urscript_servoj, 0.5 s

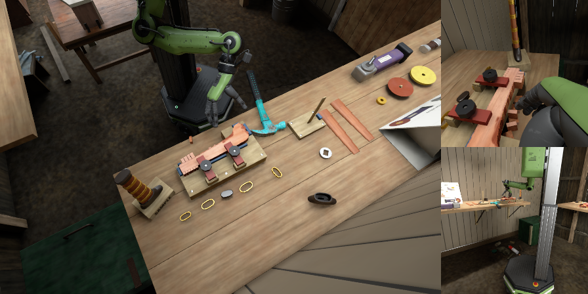R joints 0 45 102 -98 144, 435 -538 942, 54 -29 -79, -60 -79 -12, 96, tips 16 -12 123, 21 105 125, 4 106 126, -12 106 122. Torso joints 776. Base. Camera 578 -959 1623, -17 40 -90, 93 38 -1
servoj([0.0002, 0.7894, 1.7755, -1.7061, 2.5051])
rq_move(0)
set_thumb([0.016, -0.012, 0.123])
set_index([0.021, 0.105, 0.125])
set_middle([0.004, 0.106, 0.126])
set_ring([-0.012, 0.106, 0.122])
set_torso([0.776])
set_base([0.000, 0.000, 0.0000])

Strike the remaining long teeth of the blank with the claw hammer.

servoj([-0.3720, 0.7033, 2.0370, -1.2472, 2.8513])
set_index([0.021, 0.105, 0.124])
set_middle([0.004, 0.106, 0.125])
set_ring([-0.012, 0.107, 0.122])
